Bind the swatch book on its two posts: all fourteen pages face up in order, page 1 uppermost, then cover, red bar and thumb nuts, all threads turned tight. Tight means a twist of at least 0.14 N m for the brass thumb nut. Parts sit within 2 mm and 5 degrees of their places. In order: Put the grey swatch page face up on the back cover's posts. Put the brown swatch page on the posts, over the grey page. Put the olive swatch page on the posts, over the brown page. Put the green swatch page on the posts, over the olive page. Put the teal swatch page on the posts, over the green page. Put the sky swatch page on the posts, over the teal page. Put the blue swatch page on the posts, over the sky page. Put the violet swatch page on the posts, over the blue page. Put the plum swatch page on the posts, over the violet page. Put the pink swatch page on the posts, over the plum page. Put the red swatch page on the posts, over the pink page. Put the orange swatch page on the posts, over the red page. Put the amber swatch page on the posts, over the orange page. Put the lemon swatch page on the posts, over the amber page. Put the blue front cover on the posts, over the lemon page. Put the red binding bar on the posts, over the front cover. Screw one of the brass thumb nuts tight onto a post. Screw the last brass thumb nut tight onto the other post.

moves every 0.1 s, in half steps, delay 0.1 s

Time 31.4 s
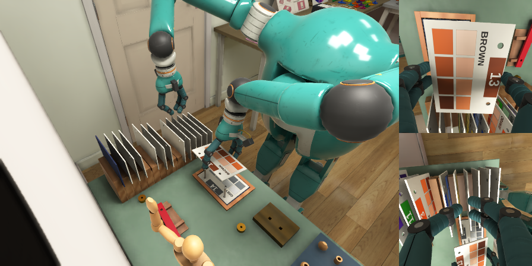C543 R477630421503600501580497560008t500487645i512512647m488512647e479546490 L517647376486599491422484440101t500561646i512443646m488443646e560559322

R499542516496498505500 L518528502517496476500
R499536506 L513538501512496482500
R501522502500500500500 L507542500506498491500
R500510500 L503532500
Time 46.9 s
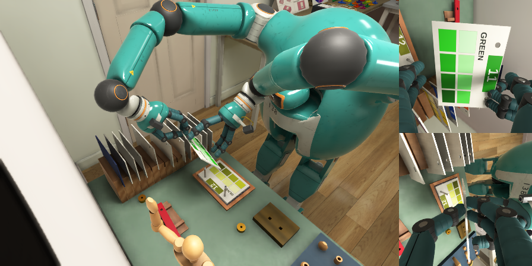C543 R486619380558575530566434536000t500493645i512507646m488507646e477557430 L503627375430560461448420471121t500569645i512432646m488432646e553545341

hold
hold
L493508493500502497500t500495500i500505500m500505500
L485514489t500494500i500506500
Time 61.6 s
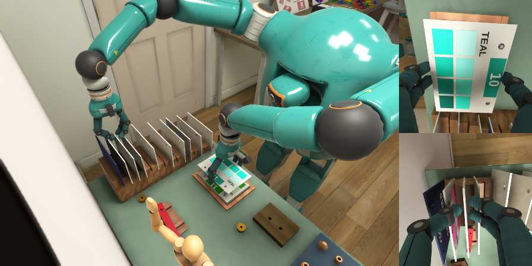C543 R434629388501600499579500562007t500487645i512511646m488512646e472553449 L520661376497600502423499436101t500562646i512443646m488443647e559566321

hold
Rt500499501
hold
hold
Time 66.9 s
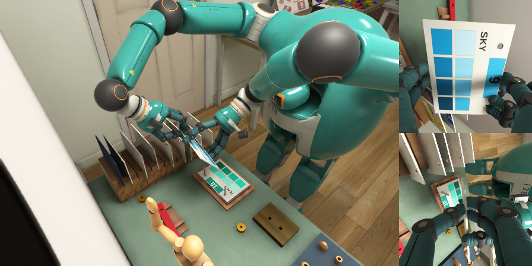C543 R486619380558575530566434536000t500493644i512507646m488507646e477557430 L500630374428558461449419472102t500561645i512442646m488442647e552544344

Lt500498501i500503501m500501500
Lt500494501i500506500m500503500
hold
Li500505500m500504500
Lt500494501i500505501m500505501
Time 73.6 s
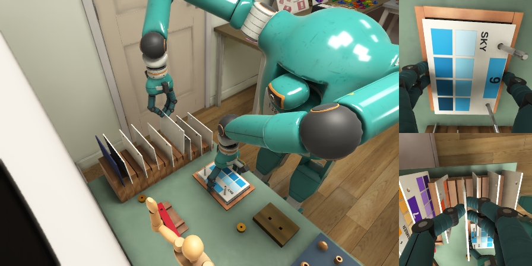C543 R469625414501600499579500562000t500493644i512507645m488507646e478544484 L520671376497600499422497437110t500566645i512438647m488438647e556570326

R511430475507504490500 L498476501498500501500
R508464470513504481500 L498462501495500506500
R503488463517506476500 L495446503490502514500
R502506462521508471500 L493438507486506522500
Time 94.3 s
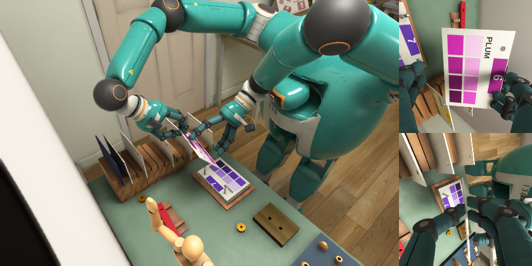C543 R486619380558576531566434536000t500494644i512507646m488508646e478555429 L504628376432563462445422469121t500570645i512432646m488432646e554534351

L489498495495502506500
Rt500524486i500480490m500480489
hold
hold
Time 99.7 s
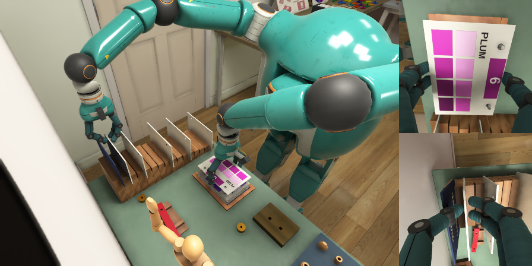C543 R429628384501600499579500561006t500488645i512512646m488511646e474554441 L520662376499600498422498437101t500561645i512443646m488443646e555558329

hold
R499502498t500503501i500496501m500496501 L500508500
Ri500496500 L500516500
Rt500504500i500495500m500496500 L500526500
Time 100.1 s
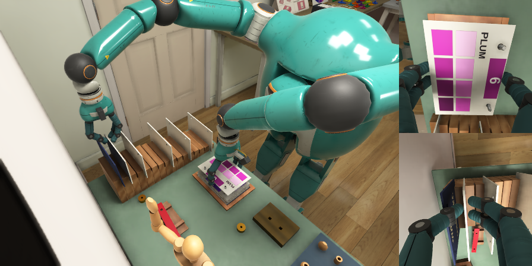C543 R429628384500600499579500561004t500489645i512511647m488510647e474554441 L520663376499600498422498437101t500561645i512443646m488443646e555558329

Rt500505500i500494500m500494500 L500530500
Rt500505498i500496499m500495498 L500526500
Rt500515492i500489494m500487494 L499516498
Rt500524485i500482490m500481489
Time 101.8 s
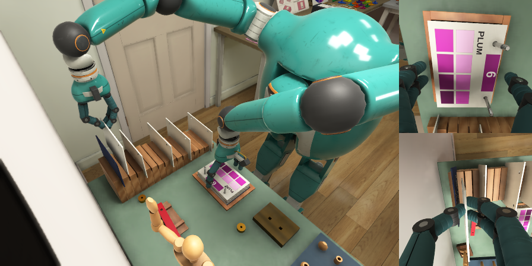C543 R434606378501600500579499561000t500493645i512507646m488507647e478545438 L520663376496600496422495438119t500570645i512433646m488433646e555558330

R563484492513504481500 L493440510483504527500
R574516501516506474500 L491440511481506528500e502434540
R583534507518508470500e501508487 L491438511481506528500
R586542510521508468500 L493438510481506528500
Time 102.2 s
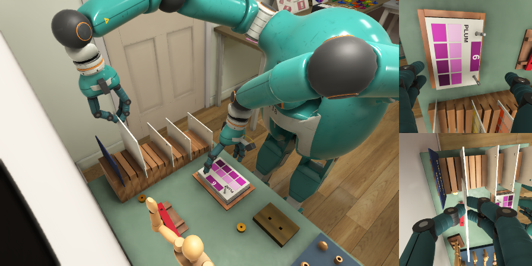C543 R450602376517598509580481557000t500493645i512507646m488507647e480543433 L518648378474595483423469444120t500569645i512432646m488432646e555541339

R589542511521508468500 L491440509481506528500
R587542509521508468500 L487442506481506528500
R586542510520508469500 L483446504479506529500
R583542510520508469500 L475458496479506529500e500474542
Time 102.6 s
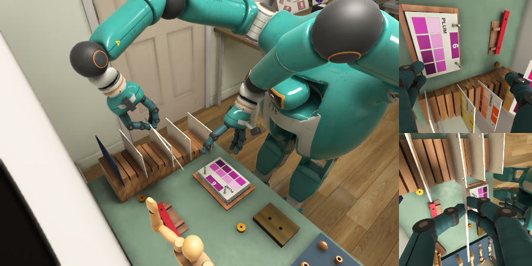C543 R469611378540589522575454547000t500493645i512507646m488507647e479549430 L515635380453584472430445453120t500569645i512432646m488432646e557532347

R577538509519508472500 L465470488481506528500e496486540
R558528505515506480500 L458482483481506526500
R538520505510504486500 L458488479483506524500
R517506503 L466490483487504519500
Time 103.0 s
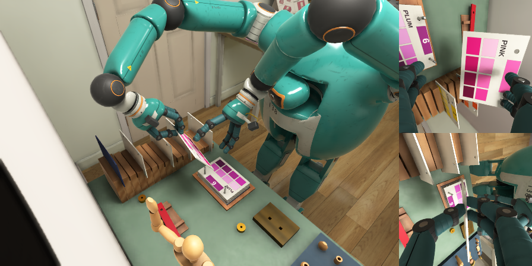C543 R484618380556578530568437538000t500493645i512507646m488507647e478554429 L508629378438570464440428464120t500569645i512432646m488432646e556531353

L479494491492502513500
hold
hold
hold
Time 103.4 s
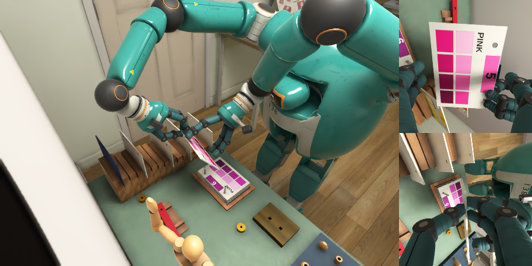C543 R486619380558576530566435536000t500493645i512507646m488507647e478554429 L503627375430560461448420470120t500569645i512432646m488432646e554532355

L500502500
hold
L500502500
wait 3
L488510494500502503500t500494500i500506500m500506500
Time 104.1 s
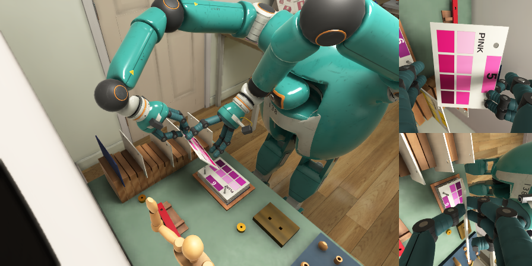C543 R486619380558576530566435536000t500493645i512507646m488507647e478555429 L503627375430560461448420470120t500569645i512432646m488432646e554533354

L480518490
L487514492500502503500i500506500
L495504496t500497500i500506500m500505500
Li500506500m500505500
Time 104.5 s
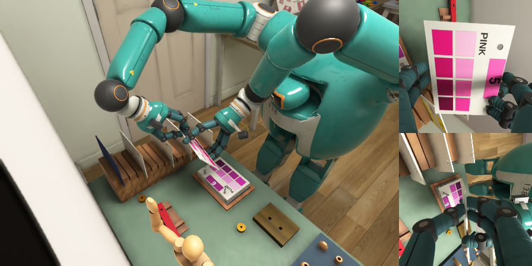C543 R486619380558576530566435536000t500493645i512507646m488507647e478555429 L500630373429559462449419471107t500563645i512439646m488438646e553535353

Lt500498500i500506500m500506500
Lt500497500i500506500m500506500
Lt500501500i500501500m500506500
Lt500498501i500502501m500502501
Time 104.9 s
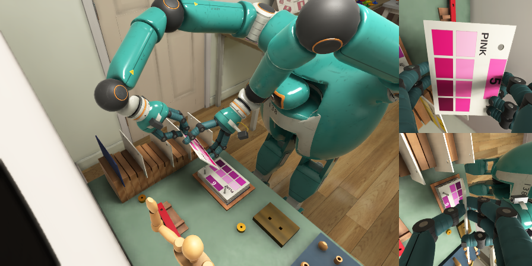C543 R486619380558576530566435536000t500493645i512507646m488507647e478554429 L500630373429559462449419471102t500562645i512443646m488443646e553535353

Lt500494501i500505501m500503501
Li500505501
Lt500493501i500506500m500505500
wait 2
Rt500524486i500479489 L500498500
hold
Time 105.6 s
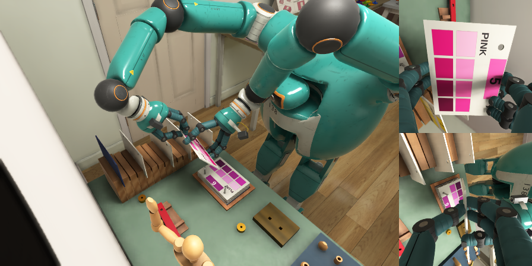C543 R486619380558576530566435536000t500493645i512507646m488507647e478555429 L500630373429559462449419472100t500561645i512444646m488444646e553535353

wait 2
Rt500513494i500489495m500489495
Rt500501500i500499500m500499500
Rt500499500i500501500m500501500
R500500500t500497500i500503500m500503500
R494494499t500497499i500504499m500504499 L503502500
R487488502t500494500i500506500m500507500 L506506498502500499500
R484486516496500505500t500494500m500505500 L513514498504498492500e502496496
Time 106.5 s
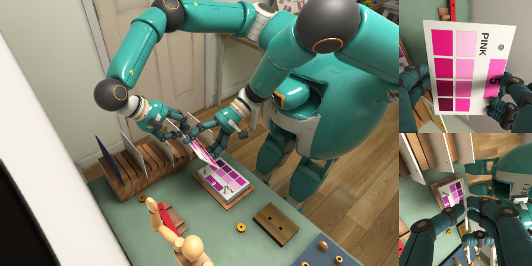C543 R485618380558576530566434536004t500489645i512510646m488511646e478554429 L500630374429559462449419471100t500561646i512444646m488444646e553536353

R486490535493498510500 L520518498510496486500
R496504560487496519500 L523520501515494480500
R508520580484494526500 L524524503517494473500
R516528592483492527500 L522522504521494471500e514494471
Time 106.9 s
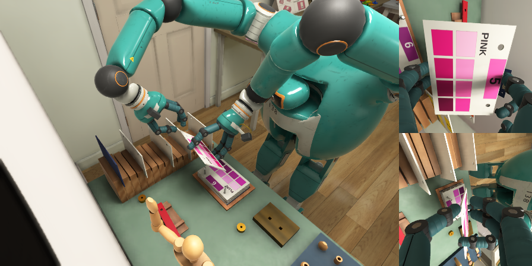C543 R483618389549583526572445542013t500484645i512515647m488515647e475546446 L505634373438570465440429463100t500561646i512444646m488444646e555535348

R521532598481492528500 L525524504522494469500
R522532600480492531500e509468623 L524524503521492468500
R524532599480490531500e517478620 L524524503521492468500
R525534600481490528500e520494625 L524524503520494469500
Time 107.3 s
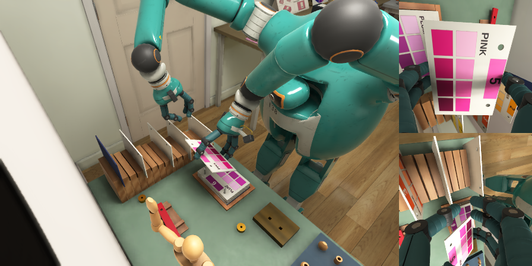C543 R486624408530594517579466551014t500484645i512515647m488515647e476540466 L510640374455585474430448452100t500561646i512444646m488444646e557535343

R524532599481492528500 L522522504521494471500
R522538590483492527500 L523526505522492469500
R519540575486492522500 L524526503521492468500
R512542548490496514500 L523528501518494470500
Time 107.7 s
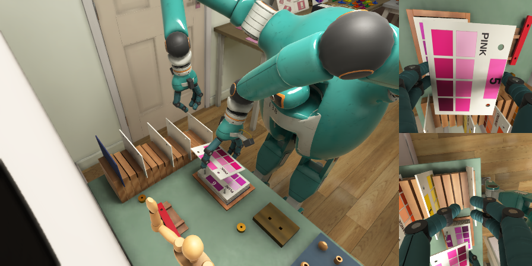C543 R491632428507600504580492559014t500484645i512515647m488515647e482542493 L515645375477596486423474442100t500561646i512444646m488444646e558539336

R505544521496498508500 L520532501517494476500
R502538506e490516500 L514538502513496484500
R500524503 L506540501506498491500
R500512503 L503532500502500496500
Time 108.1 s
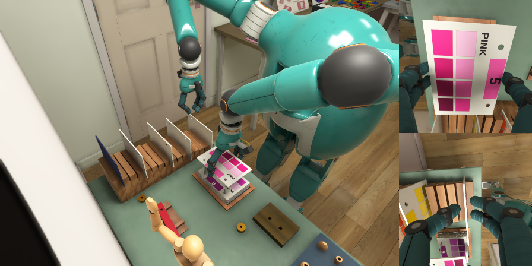C543 R492641435500600499579500561014t500484645i512515647m488515647e484547500 L520652376496600498423496436100t500561646i512444646m488444646e558548330

L501520502
L500512500
hold
hold
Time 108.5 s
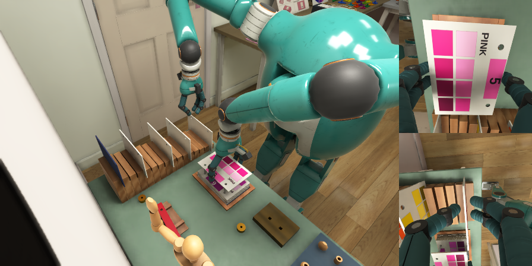C543 R492643435500600499579500561014t500484645i512515647m488515647e483548500 L520658376498600499423498436100t500561646i512444646m488444646e556553330

hold
R500506500 L500502500
R499510498 L502506499
R499516498 L502510499
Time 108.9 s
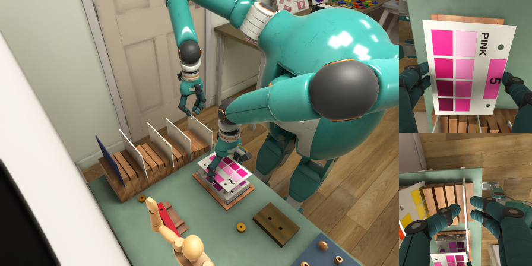C543 R492644435500600500579500561014t500484645i512515647m488515647e482548499 L520658376498600499423497436100t500561646i512444646m488444646e556553330

R500518500 L500512500
R500518500 L500514500
R500516500 L501512502e496502508
R500512500 L501510502
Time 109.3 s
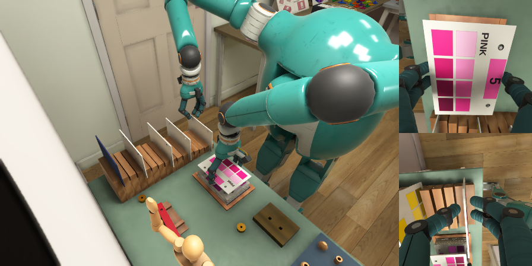C543 R492648435500600500579500561014t500484645i512515647m488515647e481549497 L521661376498600499423498436100t500561646i512444646m488444646e555554331

R500508500 L498506501
hold
hold
hold
Rt500504500i500495500m500495500 L500502500
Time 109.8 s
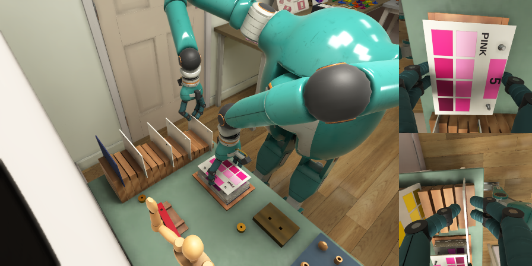C543 R492649435500600500579500561014t500484645i512515647m488515647e481549496 L520662376498600499423498436100t500561646i512444646m488444646e555555331

L500506500
Rt500504500i500495500m500494500 L502518499
Rt500504501i500494500m500494500 L500528500
Rt500504501i500495500m500494500 L500528500
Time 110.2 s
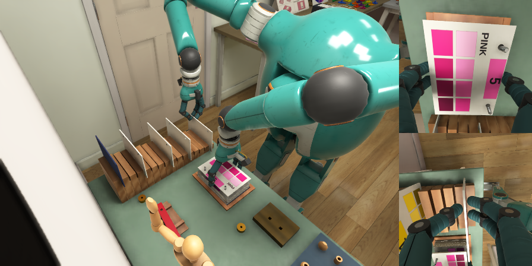C543 R492649435500600500579500561004t500488645i512510647m488509647e481549496 L520666376498600499423497436100t500561646i512444646m488444646e554557331

Rt500505500i500494500m500495500 L500522500
Rt500502499i500499499m500498499
Rt500511494i500492496m500491495
Rt500520488i500485491m500484491 L500504500
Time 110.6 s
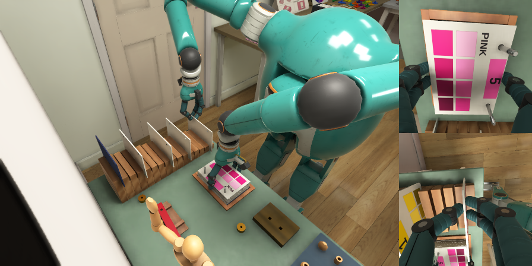C543 R492649435500600500579500561000t500490646i512507647m488507647e481549496 L520668376498600499423497436101t500562645i512444646m488444646e554559332

Rt500526484i500480489m500479489
Rm500480489 Lt500496501i500504501m500504501
R500494500 Lt500499500i500501500m500501500
R500484500m500480489 Lt500501500i500499500m500499500
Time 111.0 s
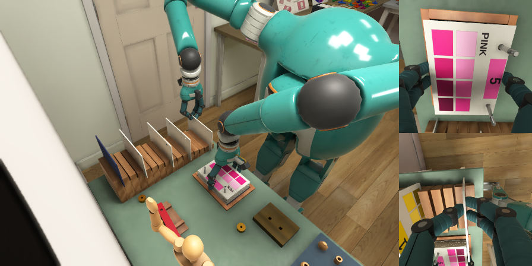C543 R492649435500600500579500561000t500492645i512506646m488506646e481549496 L520668376498600499423497436101t500562645i512444646m488443646e554559332

R500468497500500497500 Lt500502500i500498500m500498500
R502450496502500496500 Lt500503500i500497500m500496500
R504432492504500495500 Lt500504500i500495500m500495500
R507418485507500493500 L500496500t500507500i500489500m500490500
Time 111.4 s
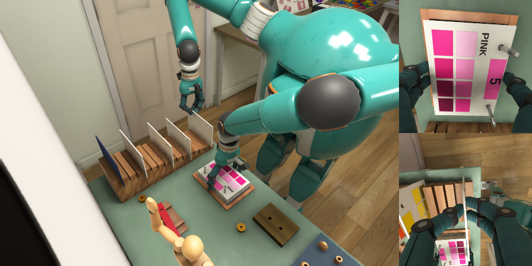C543 R493638434503600501579497561000t500492644i512506646m488506646e484547500 L520668376498600499423497436108t500566645i512441646m488440646e553560332

R507416478509502489500 L500486500t500504500i500491500
R502422472511502485500e497468465 L500476500500500503500
R488442455515502480500 L497462502494502509500
R473464438517504476500 L496448505490504514500
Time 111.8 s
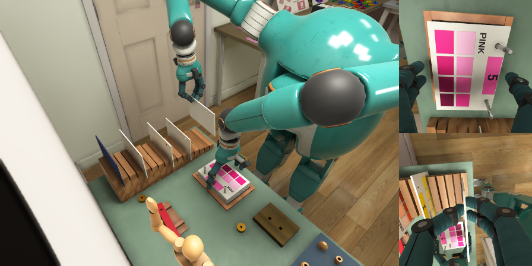C543 R493623429512599507579486560000t500492644i512506646m488506646e484542497 L520665376496600498423496437121t500570645i512432646m488432646e554557331

R463484428517508473500 L494442509485504520500
R457494423519510472500 L493440510481506526500
R455496419519508472500 L493440510480506527500
R455496416517508473500e482522375 L493438510480506527500
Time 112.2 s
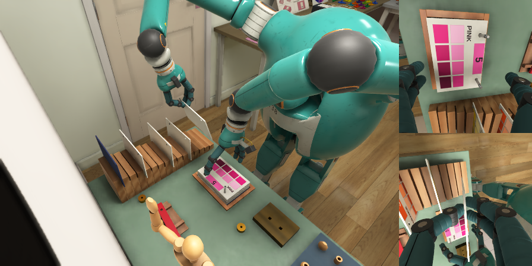C543 R486619413533592520576462552000t500492644i512506646m488506646e477539475 L519652378479597487423475441121t500570645i512432646m488431646e555545337

R456498418517508473500 L493440510481506528500t500499500
R459498421517508476500 L490442510481506528500e508448546
R475500424514508478500 L489444508480506527500
R494500426512506482500 L485446506480506527500
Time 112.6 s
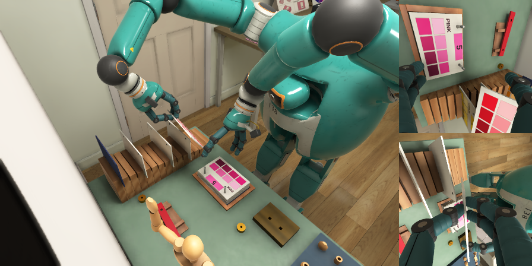C543 R477618396552580529569440542000t500492644i512506646m488506646e474547448 L516638379459587475428452450120t500569645i512432646m488431646e557533346

R521504433507504490500 L476456497479508529500
R544506441502502496500 L467470489479508529500
R541504458 L458480483481506528500e491502529
R529504475500502500500 L454486481483506524500e490508527
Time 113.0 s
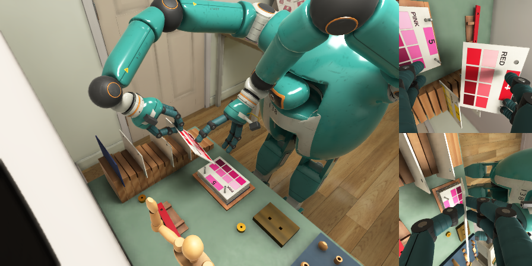C543 R484618381559575531565434537000t500492644i512506646m488506646e478555429 L508629378438570464440428464120t500569645i512432646m488431646e556528356

R515502487 L464492484487504519500e491506519
L477496489492502513500
L491498494
L499500498498500501500
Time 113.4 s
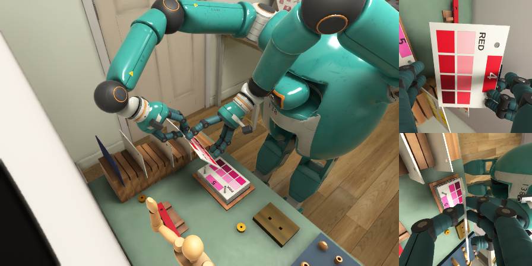C543 R486619380559575531565433537000t500492644i512506646m488506646e478555428 L503627375430561461447420470120t500569645i512432646m488431646e555529359

L500500500
hold
Lt500497500i500505500m500505500
L492508496t500495500i500507500m500506500
L484514492500498500500m500506500
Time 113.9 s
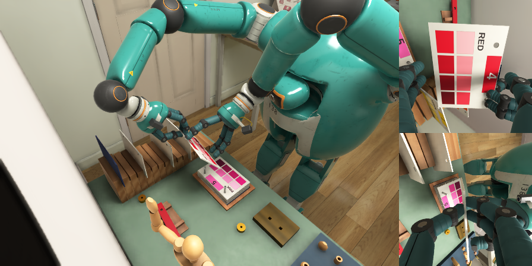C543 R486619380559575531565434537000t500492644i512506646m488506646e478555429 L503627375430560461447420471119t500568645i512432646m488432646e555530359

L485512493t500497500i500506500m500506500
Lt500498500i500506500m500506500
Lt500498500i500506500m500506500
Lt500497500i500506500m500506500
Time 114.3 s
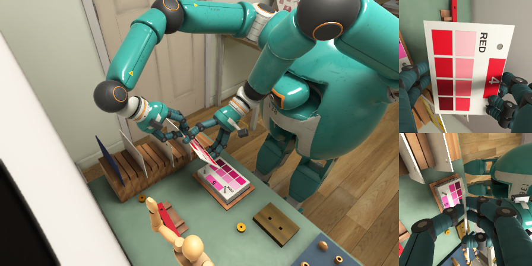C543 R486619380559575531565434537000t500492644i512506646m488506646e478555429 L500629374431560460448420470105t500563645i512442646m488441646e554532358

Li500502500m500506500
Lt500498501i500503501m500503501
Lt500495501i500505501m500504501
hold
Lt500493501i500507501m500506501
hold
Rt500519489i500484492m500483491
Rt500508496i500494497m500493497
Rt500499500i500501500m500501500
Rt500498500i500502500m500502500
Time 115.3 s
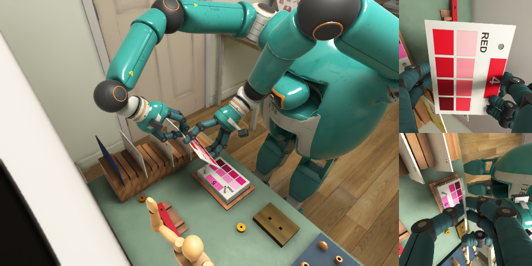C543 R486618380559575531565434537000t500490645i512507646m488507647e478555429 L500629374431560461448420470101t500562645i512444646m488444647e554532358

Rt500497500i500503500m500503500
R494494499t500496500i500504500m500504500 L502502499
R486488500t500494500i500506500m500507500 L506504498502500499500
R473482507496498505500t500496500 L513512498505498494500
R464484516493496510500i500504500 L519520499508496487500
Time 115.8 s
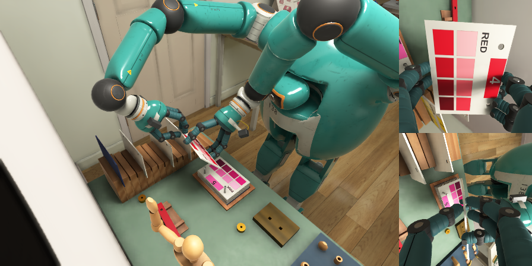C543 R485617380559575531565434537007t500486645i512511646m488511646e478555428 L501630374431561461447420470101t500562645i512444646m488444647e554532358

R462492529488496518500 L523522501512496479500e507496475
R461504542483494524500 L526524501517494473500e511494470
R460510548479492529500 L525524504521494471500e513492466
R460514551480492531500e494458581 L525526504522494469500e512498465
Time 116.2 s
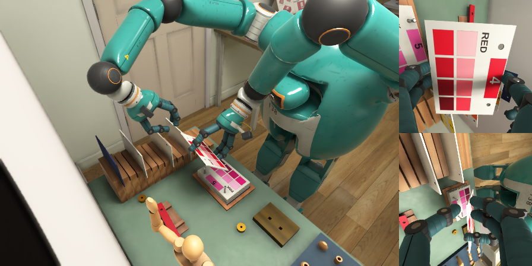C543 R475616387545586524573449546013t500484645i512514646m488515646e476547442 L506635374444575466436434460101t500562645i512444646m488444647e556532351

R462516549480494531500 L524526503521494468500
R460514548480494531500 L522522504521494468500
R460516551480492531500 L522524504522492469500
R463516551480492531500 L524526503521492471500
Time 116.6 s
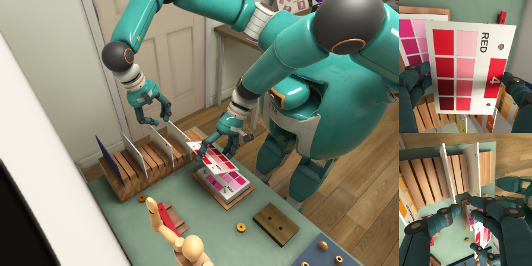C543 R466620398522597512579475556013t500484645i512515646m488515646e475541460 L512641375465591477426459448101t500562645i512444646m488444647e557534343

R466518546483494527500 L524526503520494469500
R471524538485494523500 L522524504522494469500
R482534523489496515500 L521526502521494471500
R491542511495498506500 L518532502517496476500
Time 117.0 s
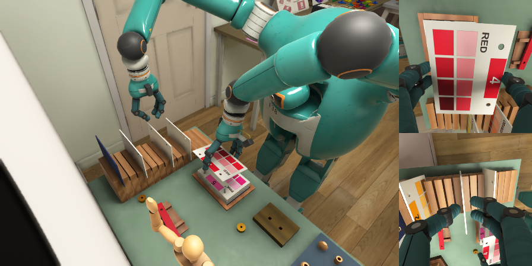C543 R459625407502600500579498561013t500484645i512515646m488515646e476541474 L518647376488599491422485439101t500562645i512444646m488444647e558542334

R496536505 L513538501510496483500e492538486
R498524501 L507540500506498491500e490530497
R501512502 L503532500
L500522500
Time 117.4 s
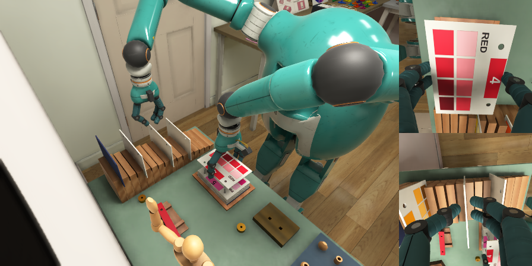C543 R458631407501600499579500562013t500484645i512515646m488515646e475543474 L520654376499600498422498437101t500562645i512444646m488444647e556548332

L502512499500500500500
hold
L500500500
hold
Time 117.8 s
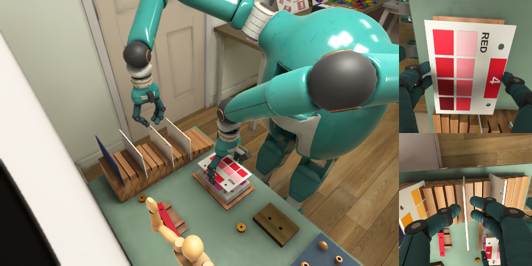C543 R458632408501600499579500561013t500484645i512515646m488515646e475543474 L521658376500600499422499437101t500562645i512444646m488444647e555550332

hold
R500504497 L500502500
R500510497 L500506500
R500516500500500503500 L500510500501500502500
R500520500e500498493 L500510500
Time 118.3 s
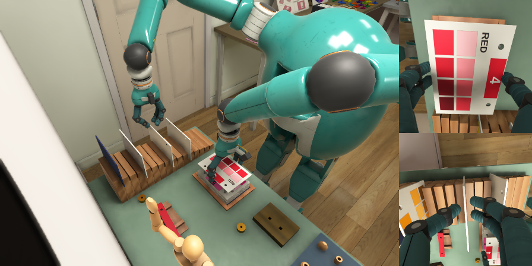C543 R458633407501600499579500561013t500484645i512515646m488515646e475544473 L521658376499600499422499437101t500562645i512444646m488444647e555551332

R501518502 L500510500
R500516500 L500512500
R500514500 L501512502
R500508500 L500508500
